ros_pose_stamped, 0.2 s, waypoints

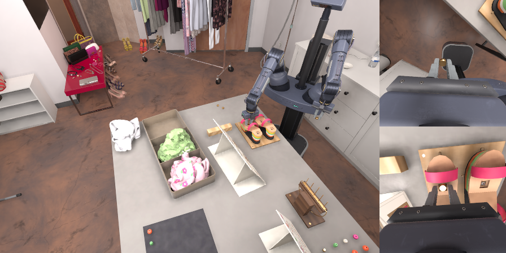R 555 -124 77, 0 0 -100, -87 50 0, 27. L 352 248 205, 0 0 -100, -2 -100 0, 18. Base. Camera 1646 380 1241, -49 -50 -71, -67 74 -7
right_pose: {position: {x: 0.5547, y: -0.1241, z: 0.0769}, orientation: {x: -0.499, y: 0.866, z: -0.002, w: 0.001}}
right_gripper: {position: 0.0269}
left_pose: {position: {x: 0.3522, y: 0.2479, z: 0.2047}, orientation: {x: 1.000, y: -0.010, z: -0.001, w: 0.000}}
left_gripper: {position: 0.0185}
base: {forward: 0.0000, left: 0.0000, turn_left: 0.000}

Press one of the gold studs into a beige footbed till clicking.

right_pose: {position: {x: 0.5544, y: -0.1234, z: 0.0812}, orientation: {x: -0.499, y: 0.866, z: -0.002, w: 0.001}}
left_pose: {position: {x: 0.3523, y: 0.2479, z: 0.2047}, orientation: {x: 1.000, y: -0.010, z: -0.001, w: 0.001}}
left_gripper: {position: 0.0000}
